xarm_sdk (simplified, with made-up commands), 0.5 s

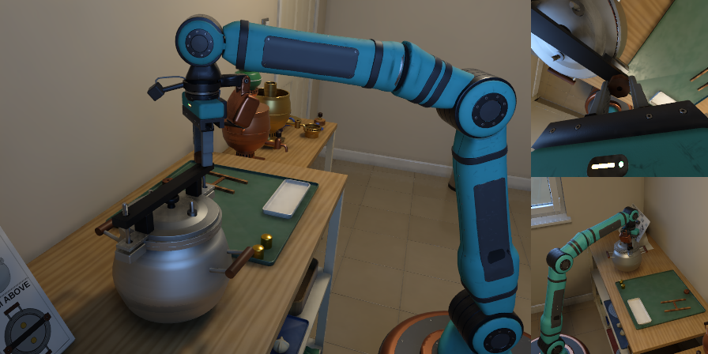R 731 240 270, 0 1 -100, 67 -75 -1, 32. Camera 414 994 601, 22 -88 -42, -97 -26 4
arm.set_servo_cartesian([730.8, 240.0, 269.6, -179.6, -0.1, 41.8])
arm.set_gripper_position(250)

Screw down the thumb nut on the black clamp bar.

arm.set_servo_cartesian([730.7, 239.9, 269.7, -179.9, -0.3, 90.3])
arm.set_gripper_position(366)
